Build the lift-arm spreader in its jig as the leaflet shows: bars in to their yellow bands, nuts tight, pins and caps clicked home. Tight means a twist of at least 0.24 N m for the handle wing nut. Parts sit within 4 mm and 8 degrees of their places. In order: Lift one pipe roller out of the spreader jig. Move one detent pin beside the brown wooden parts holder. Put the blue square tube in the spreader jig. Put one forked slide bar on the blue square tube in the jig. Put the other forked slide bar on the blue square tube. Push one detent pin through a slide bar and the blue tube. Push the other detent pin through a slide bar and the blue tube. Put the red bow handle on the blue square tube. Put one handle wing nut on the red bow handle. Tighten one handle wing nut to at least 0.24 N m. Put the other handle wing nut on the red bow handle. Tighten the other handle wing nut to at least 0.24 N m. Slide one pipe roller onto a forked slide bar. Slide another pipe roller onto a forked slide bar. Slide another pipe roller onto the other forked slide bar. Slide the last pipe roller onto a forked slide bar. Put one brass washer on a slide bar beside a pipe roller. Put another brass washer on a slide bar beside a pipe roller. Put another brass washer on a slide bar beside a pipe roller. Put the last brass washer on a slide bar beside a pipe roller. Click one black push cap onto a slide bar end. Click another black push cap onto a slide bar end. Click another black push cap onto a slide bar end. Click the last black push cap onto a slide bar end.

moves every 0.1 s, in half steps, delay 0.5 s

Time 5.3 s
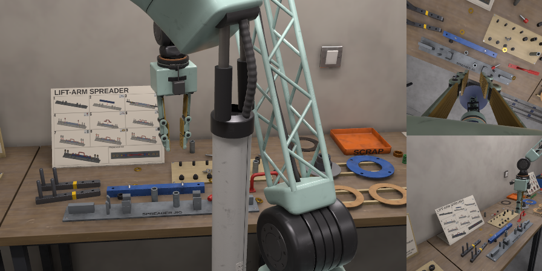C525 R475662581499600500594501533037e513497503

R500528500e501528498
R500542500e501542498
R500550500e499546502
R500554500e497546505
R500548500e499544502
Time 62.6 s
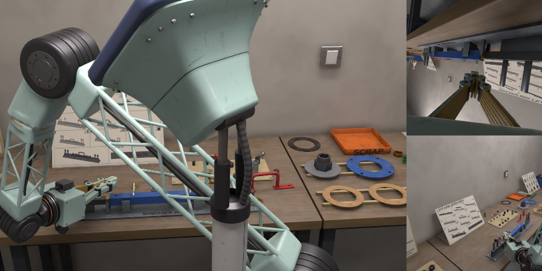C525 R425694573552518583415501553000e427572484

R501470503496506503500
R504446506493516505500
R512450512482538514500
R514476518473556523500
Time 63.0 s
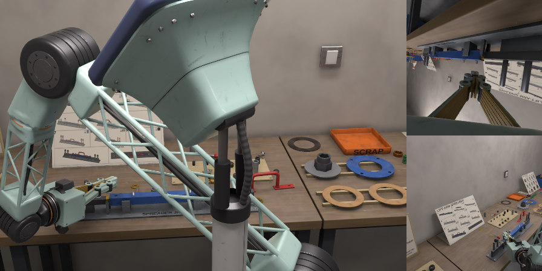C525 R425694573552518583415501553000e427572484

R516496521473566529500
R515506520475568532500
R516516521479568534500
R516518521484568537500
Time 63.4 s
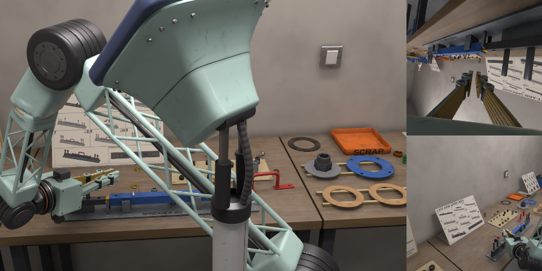C525 R425687574558523578420500560018e431568484

R516520521490568539500
R516520521493568541500
R516520521500568542500
R515520520504568542500
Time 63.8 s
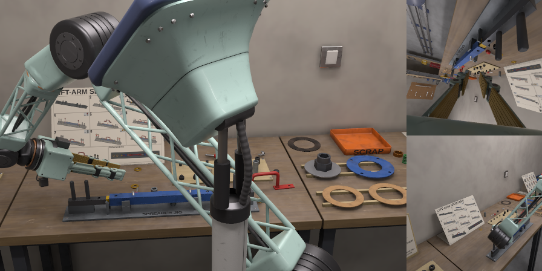C525 R428686577578549538455501590034e439567497

R515518520508568542500
R514518522513568542500
R515516520518568540500
R514516522524568538500
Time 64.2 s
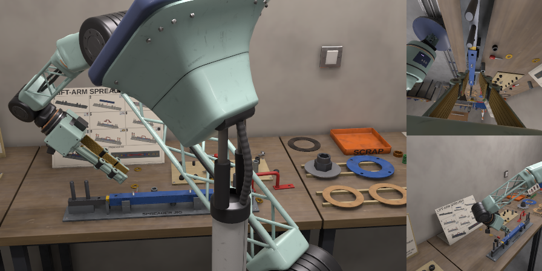C525 R431690582569572498502501600034e448569515

R514516522527568535500
R514516522531570533500
R514518522536570526500
R514520522539566521500
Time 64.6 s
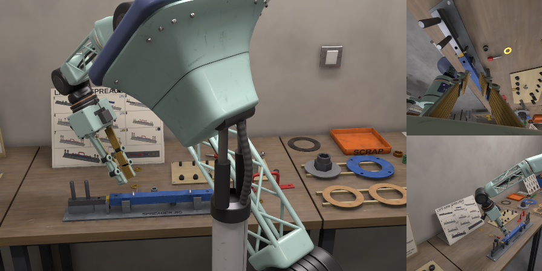C525 R434693586541589478549500587034e465564526

R513526520539560517500
R514530518537556511500
R511536514530548506500
R507548512525536503500
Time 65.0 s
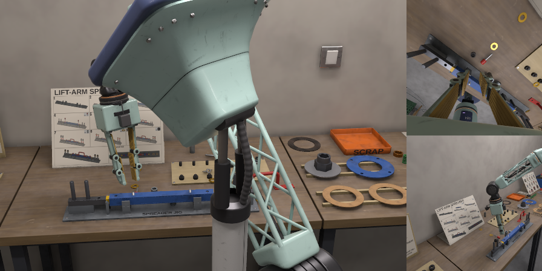C525 R437697591510598484585500553034e483552523

R505546507517524502500
hold
R501504498
hold
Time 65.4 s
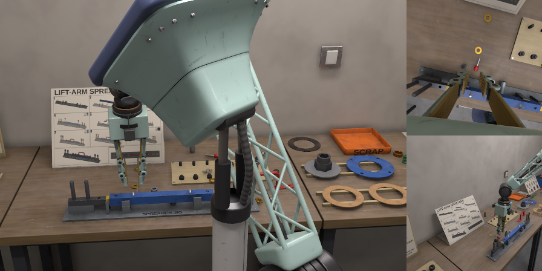C525 R439703595499600508599500513034e491543515

hold
hold
hold
hold
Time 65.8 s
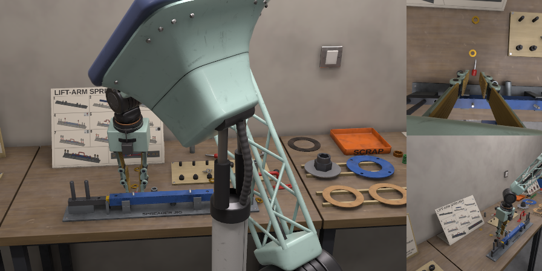C525 R440709596500599517600501499034e489543514

hold
R500518500501500498500
R498534499
R496542498
R498532499
R500518500
hold
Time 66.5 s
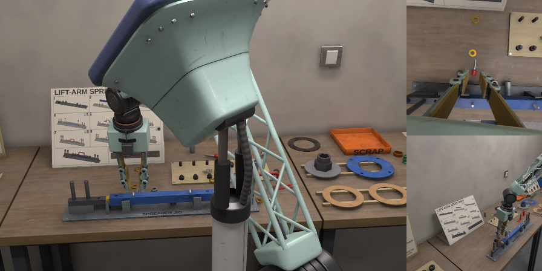C525 R440710596500598517600500499034e489543514

hold
R500502500500500500466
hold
hold
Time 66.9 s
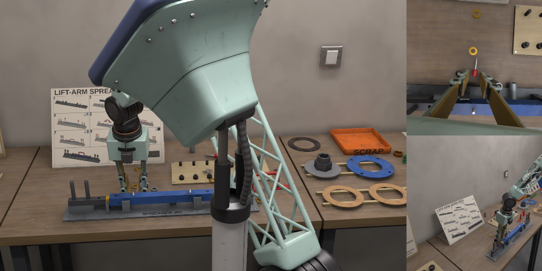C525 R439717596501598518600499499034e486546517

hold
hold
hold
R502494501
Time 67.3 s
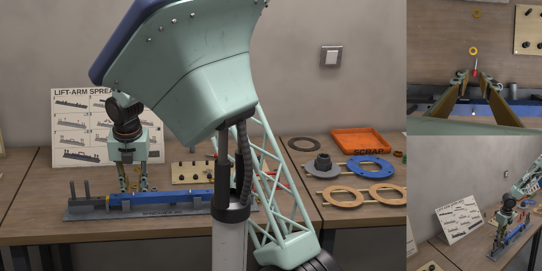C525 R439717596501598517600500499034e486546517

R502466501
R500430500
R496406494492490498500
R493406492483478498500
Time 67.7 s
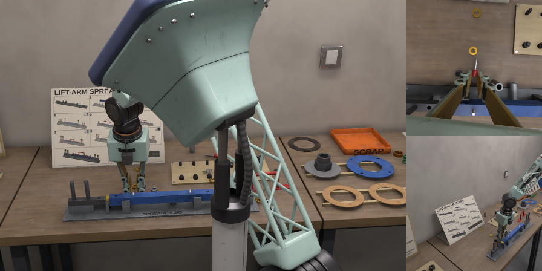C525 R439717596501598517600500499016e485546517

R491430487473462496500
R490456484468452493500
R486476482463444489500
R485482480459438484500
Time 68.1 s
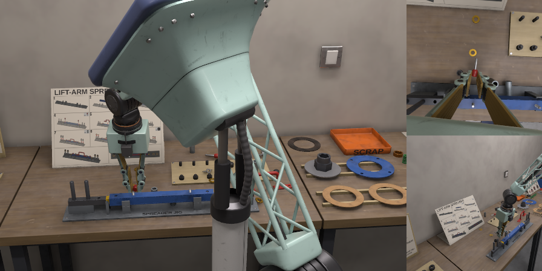C525 R439708596500598518600500500016e488543514

R485484477458434477500
R485490477460432472500
R485490475465432467500
R487492476469432463500
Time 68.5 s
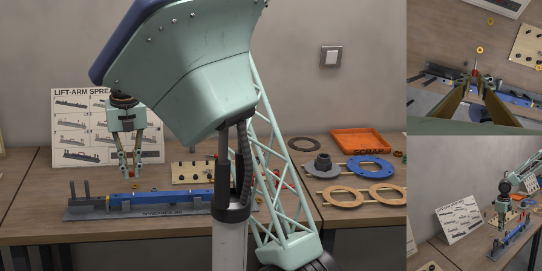C525 R438694593501600501596499528016e492540512

R486490478476432457500
R486490478481430453500
R485488477486430451500
R485488477492430452500
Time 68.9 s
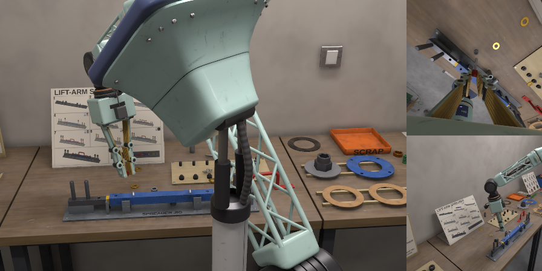C525 R435690588521595479571500570016e481552522

R485488477499430451500
R486488478504428451500
R483488480510428452500
R483490480516428454500
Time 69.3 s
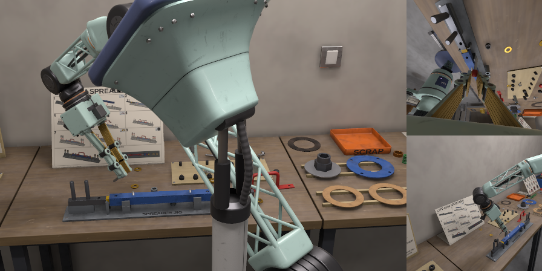C525 R432687584556581483530500596016e462565524

R482494478521430457500
R482502478526430461500
R481516480522438468500
R486534484518454477500
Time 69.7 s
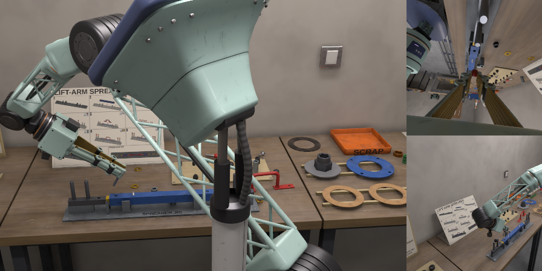C525 R429685579580558516480500598016e444570511

R491536491511474487500
R496520498504490495500
R500504500
hold
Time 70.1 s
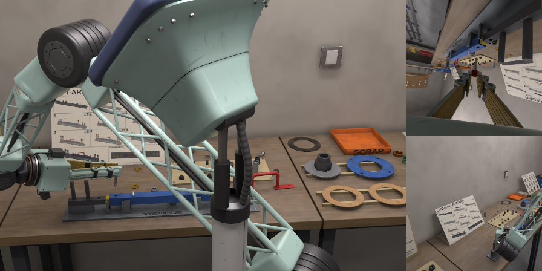C525 R426684575573528562436499576016e433570492

hold
hold
hold
hold
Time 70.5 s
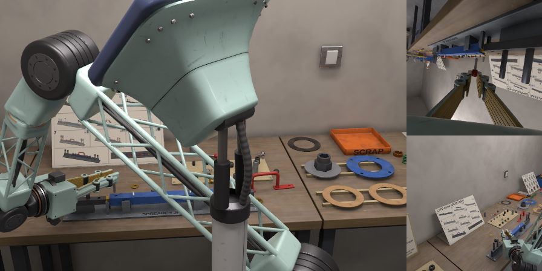C525 R424689574563517576423499564016e427574486

R503512499502500496500
R503524499503500495500
R502526501
R500518500502500496500
R500510500500500500500
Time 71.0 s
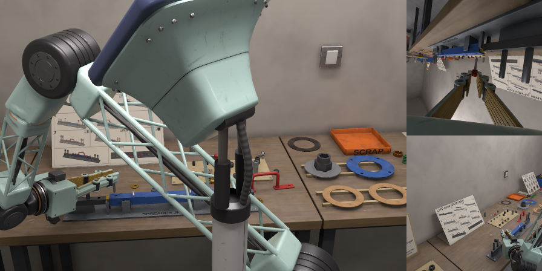C525 R424689574563518576423499564016e427573486

hold
hold
hold
R500512500
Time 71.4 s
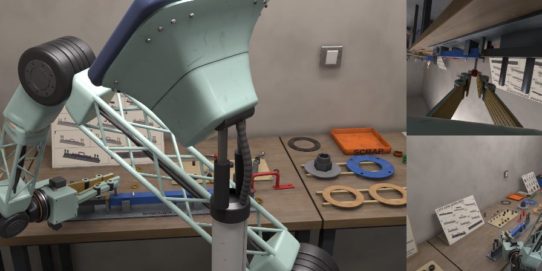C525 R425693574564515576423501564016e424577487

R500526500
R500534500
R500532500
R500526500
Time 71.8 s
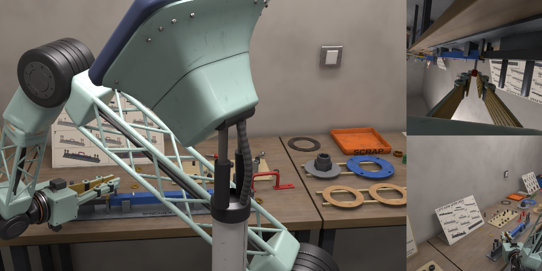C525 R425694574563515576423500564016e424578488

R500522500
hold
hold
hold
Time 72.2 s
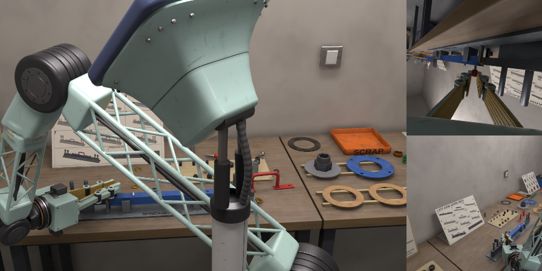C525 R425699574564514576423500564016e421582488

R500502500
R500496500
R502494501
hold
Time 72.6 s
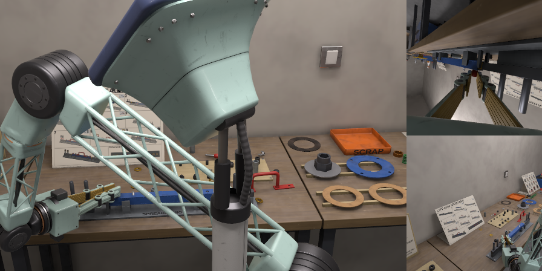C525 R425702574564513576423500564016e419585489

hold
R500500500500500500500
hold
hold
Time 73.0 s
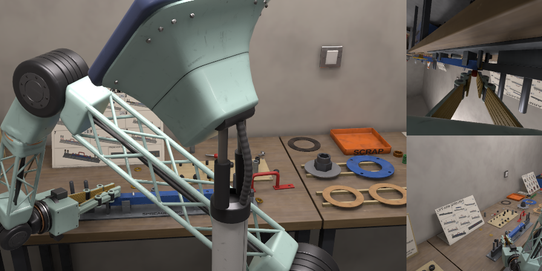C525 R425702574563515576423500564016e420584489

hold
hold
hold
hold
hold
R500500500500500500513
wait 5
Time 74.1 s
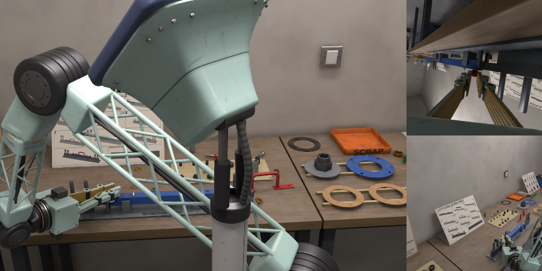C525 R425702574563516576423500564016e420583489

R505460504
R512422512496504503500
R532406531485512513500
R549422555476518522500
R566454574470524530500
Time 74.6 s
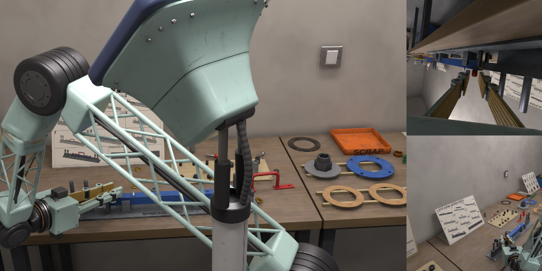C525 R425702574563516576423500564030e420583489

R572488584467526535500
R574512585468526538500
R572518580470524539500
R569522578474522539500
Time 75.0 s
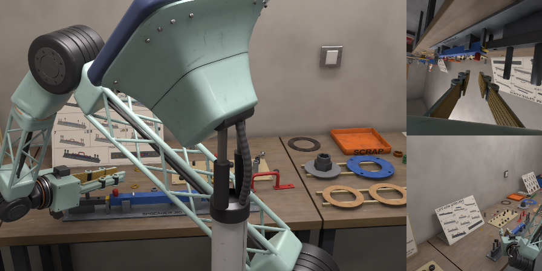C525 R429687578566524571427501568030e430572489

R567520577476522540500
R566520574478522540500
R567520577482522542500
R567522577483522543500
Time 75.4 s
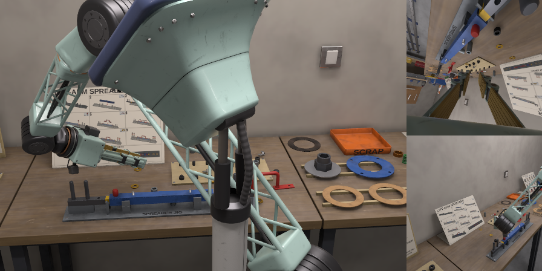C525 R444685595568554549441501581030e452558501

R568520575485522544500
R566520574485522544500
R566520574488522543500
R567522577492522545500
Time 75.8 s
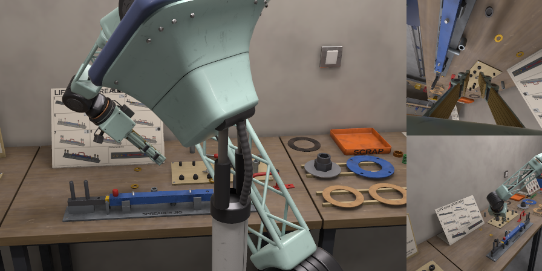C525 R458690611557578526456502590030e471553516

R567522577493524546500
R569522578494524548500
R569524578496524549500
R572524580498524550500
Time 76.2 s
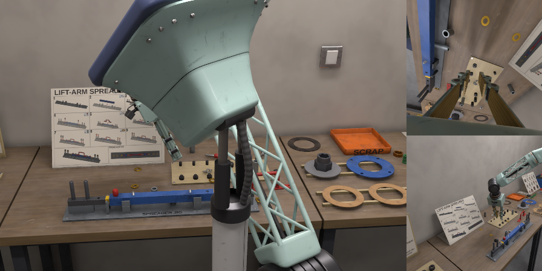C525 R472694627534594508472502596030e490553530

R572524584501526552500
R572530584504528551500
R572530582507528550500
R562534570508522544500
